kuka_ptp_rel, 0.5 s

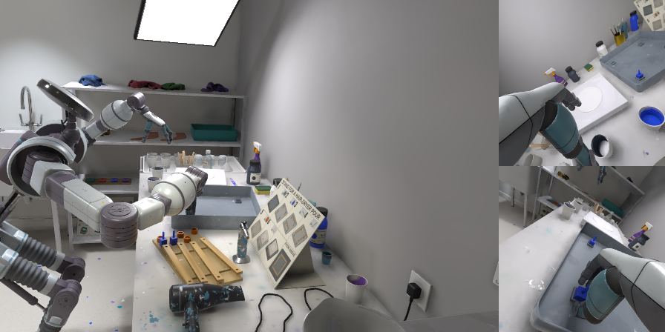R joints 111 56 -73 111 101 -63 -27, 675 -139 835, -3 1 -100, 21 98 1, 40, tips 21 28 153, 29 88 154, 6 89 154. L joints 46 78 25 124 85 -92 21, 564 463 1046, 0 1 -100, -99 17 0, 119, tips 21 14 152, 30 -130 154, 6 -130 154. Torso joints 276. Base. Camera 422 -1787 1560, 29 92 -27, 96 -28 8

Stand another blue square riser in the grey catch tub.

R: PTP_REL {A1 2.79, A2 -0.32, A3 2.57, A4 0.04, A5 2.29, A6 -3.79, A7 1.81}
R: SET_thumb({thumb_x 0.0, thumb_y 1.0, thumb_z 0.2})
